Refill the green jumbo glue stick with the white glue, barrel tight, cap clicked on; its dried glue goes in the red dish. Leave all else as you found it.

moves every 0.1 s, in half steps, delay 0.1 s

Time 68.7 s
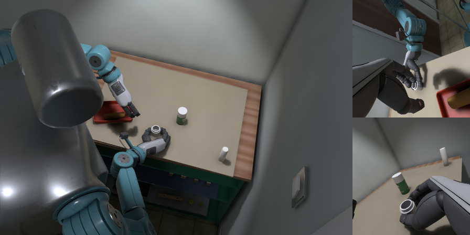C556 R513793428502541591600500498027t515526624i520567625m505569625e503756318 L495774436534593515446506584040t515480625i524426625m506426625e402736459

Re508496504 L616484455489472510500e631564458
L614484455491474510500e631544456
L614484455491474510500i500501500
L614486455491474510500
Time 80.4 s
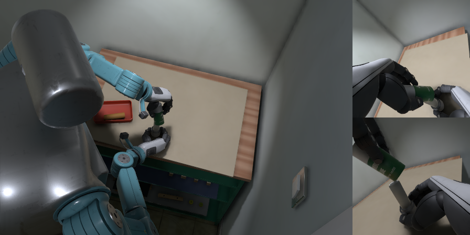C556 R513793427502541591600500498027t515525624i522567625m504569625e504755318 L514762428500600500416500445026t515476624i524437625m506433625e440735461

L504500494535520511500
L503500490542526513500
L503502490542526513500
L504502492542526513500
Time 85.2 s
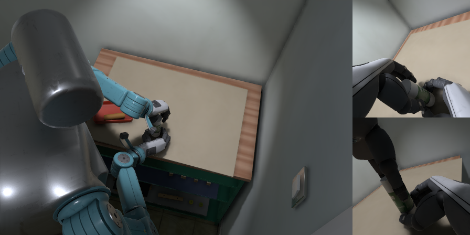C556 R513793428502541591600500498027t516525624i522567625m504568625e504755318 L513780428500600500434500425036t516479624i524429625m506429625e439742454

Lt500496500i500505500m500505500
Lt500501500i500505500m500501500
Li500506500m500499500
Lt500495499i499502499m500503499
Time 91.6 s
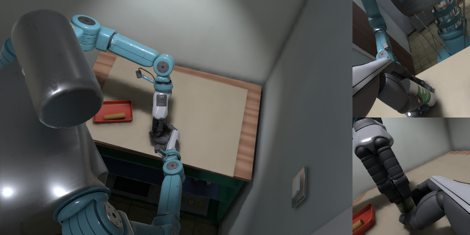C556 R513793428430542558564501577027t516525624i522566625m505568625e516750317 L513781428500600500514500599027t516475624i524434625m507434625e456717466

R502502506500462500500 L499500498500610500500t502471490i498515495m499514494e590476448
R502500506500464500500 L499500498503600501500t501486497i499507499m499507498
R499500504500470500500 L500500500503586501500t500501500i500499500m500499500
R499500504500480500500 L500498500503556501500
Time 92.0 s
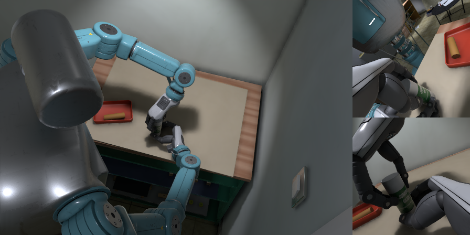C556 R514793428417541538542500591027t516525624i522566625m505568625e518745329 L513781428500600499578500563028t516476624i524433625m506433625e471714456

R499500503 L500500500503524501500t499501500i500498500m501498500
Lt499501500i500498500m500498500
Lt500503500i500496500m500496500
R500500500500508500500 L499500498500480500500t499508500i500490500m500489500
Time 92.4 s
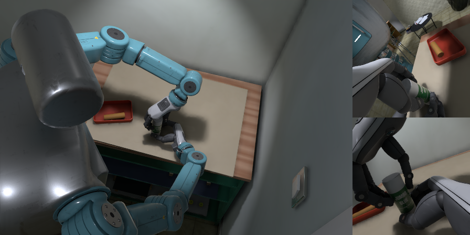C556 R513793428415541533536500593027t516525624i522566625m505568625e518743332 L513780428500600500588500548033t516478624i524430625m507431626e473713455

R499500498500516500500 L499500498500454500500t500507500m500491500e475502525
R499502496500524500500 L498500501500430500500i500495500m500495500
R499502496500532500500 L501500502500412500500t500501500
R496500495500534500500e491520442 L500500500500404500500
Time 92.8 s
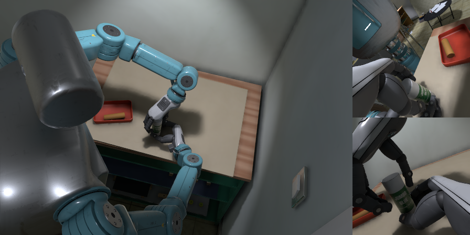C556 R513794428420542544548500588027t516525624i522566625m505568625e517749322 L513781428500600500563500578048t515485624i524422625m507422626e464715462

R496500495500534500500 L500500500500402500500
R496502495501536502500 L500500500500402500500e416502545
R497502497501536502500 L501502502499402498500
R492494503503530501500 L500500500497410499500
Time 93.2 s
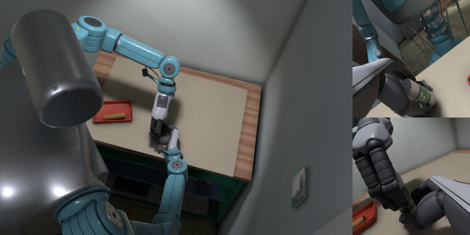C556 R513794428433542561567500574027t516525624i522566625m505568625e516751314 L513781428500600501504499600048t515485624i524422626m507422626e452716469

R496496499503526501500 L500500500498420501500
R501500496500526500500 L500500500500426500500
R500502494497528499500 L497500499500422500500e448506509
R499502496500530500500 L497500499498414501500t500498500i500502500m500502500e442538492
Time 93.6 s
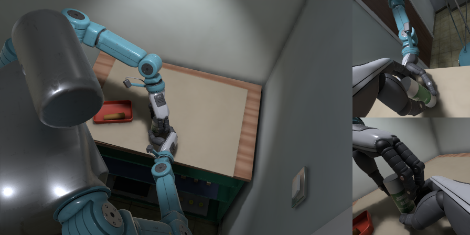C556 R513793428447541574581500558027t516525624i522566625m505569625e526745314 L513781428500600501445499583048t515485624i524422626m507422626e438716474

R497502499500530500500 L500500500497416499500t500494500i500505500m500506500
R496502499498526501500e487510506 L501502502500426500500i500505500e466542482
R496502499498516501500 L503500501502454499500t500495500i500505500m500506500
L503500501500482500500t500496500i500505500m500506500
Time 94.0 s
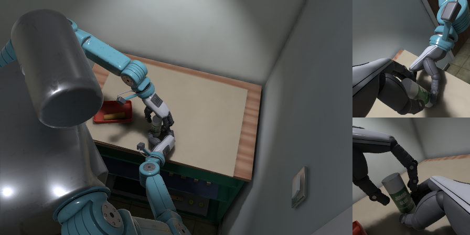C556 R513793428465542584592501538027t516525624i522566625m505569625e524746315 L513781428500600500406500534038t515480624i524427626m507427626e428725471

R500500500 L501500502500496500500t500496500i500505500m500506500
Lt500501500i500506500m500506500
Li500506500m500506500
R500500500502498499500 L500500500500502500500i500506500m500500499
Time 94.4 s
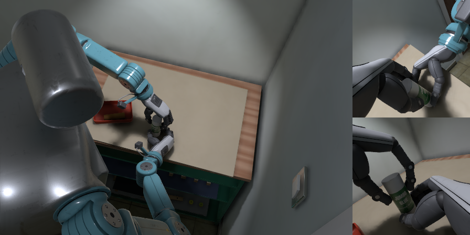C556 R513793428466542584593501537027t516525624i522566625m505569625e524746315 L513780428500600500405500531031t516479625i524433626m507433626e428725471

R502500499502492499500 L500502500500522500500i500503500
R504500501500484500500 L500502500500548500500t500487498i499504499m499506498
R505500503500476500500 L499500498500570500500t501475494i498509497m499512496e537450521
R505500503500472500500 L500500500500582500500t503466488i498515494m499517493e551444519
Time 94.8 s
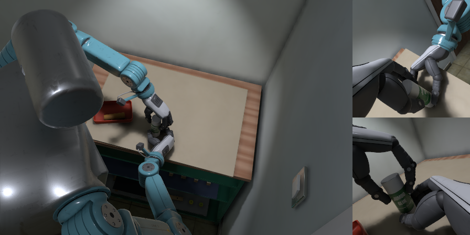C556 R513793428459542581589500545027t516525624i522566625m505568625e526744314 L513781428500600500415500552029t515479625i524435626m506435625e432719474

R505498503502472499500 L501500502500580500500t503469490m500515494
R502496506503474501500 L500500500500572500500t503469489i498516494m500516493
R497494505503474501500e458534487 L499500498500568500500t503468489i497517494m499517493
R503500503497474499500e424552488 L499500498500574500500
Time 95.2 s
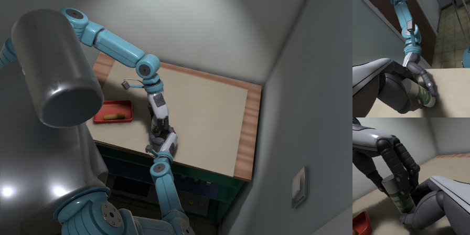C556 R513793428443540572578500562027t515525624i522566625m505568625e523747313 L513781428500600501456499590026t516477624i525436625m507435625e442716473

R506506498496472499500 L499502498500586500500
R504502499500468500500 L501500497498596501500
R504502501502466499500 L502500499500598500500e585492458
R503502503502466499500 L500500500500598500500
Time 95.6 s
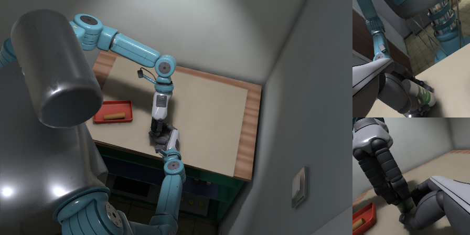C556 R513793428431542559565501576027t516525624i522566625m505568625e515751315 L513781428500600500510500600026t516477624i525436625m506436625e453716468

R501502504500466500500 L500500500500598500500
R501500504500468500500 L500500500502590499500
R501500504500472500500 L500500500502576499500
R499500504500482500500 L500500500502552499500t499467488
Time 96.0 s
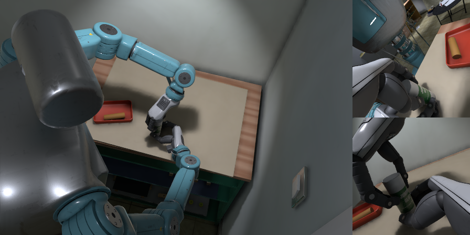C556 R513793428418541539543500590027t517525624i522566625m505568625e517746329 L513781428500600499576500565026t519477624i525436625m505437625e470714457

Le516490490
L500500500502506499500
hold
Lt496467488i497516494
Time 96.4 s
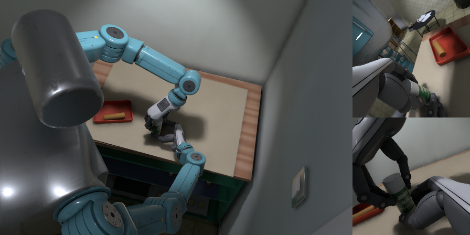C556 R513793428416541535538500592027t517525624i522566625m505568624e517745331 L513781428500600500586500552026t520477624i525436625m505437625e472713456

hold
hold
R497500499
Lt495467488
hold
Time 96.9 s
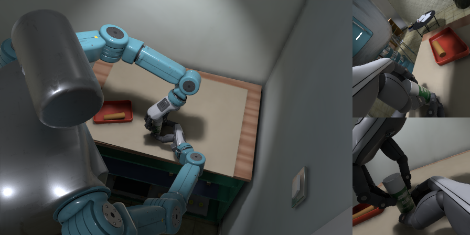C556 R513793428416541535538500592027t517525624i522566625m505568624e517745331 L513781428500600500586500552026t519477624i524436625m505437625e472713456

hold
R497498499t501524493i498485495m500493498 L502500499500490500500t496476493i498511496m500511495
Rt500507499i499495499m500498500 L502500499500478500500t498493499i499503499m500503499
R498498501t500499500i500501500m500501500 L501500502500478500500t500501500i500499500m500499500
Rt500499500i501501500m500501500 L501500502500484500500t501501500i500499500m500499500
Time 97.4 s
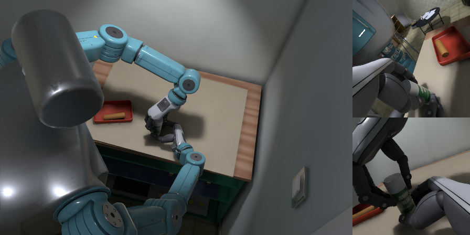C556 R513793428416541535538500592028t516524625i521566625m505568625e517745330 L513781428500600500581500559027t518477624i524435625m505436625e471713456

Rt500499500i501502500m500502500 L500500500500490500500t501502500i500499500m500499500
R504496499t500498500i500502500m500502500 L500494500t501502500i500498500m500498500
R520490491t500493500i500506500m500506500 L500464500502498499500t500505500i500493500m500492500
R540482482t500489499i499511500m500512500 L501430502502496499500t498508500i500488500m501486500
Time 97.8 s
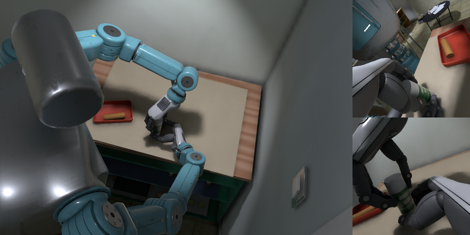C556 R513793428416541534538500593033t516522625i522569625m505571625e518745331 L513780428499600500576501565032t519480625i524433625m505434625e470714458

R550472474500506500500t499490500i499511500m499511500 L496416506501484502500t497508500i500487500m501486500
R550462468500514500500t499494500m499506500 L491420511499466504500t497505500e471464539
R549452462500522500500t499498500e533504411 L484442520501438508500e451474548
R543448460500526500500 L478464529501416510500e427488552
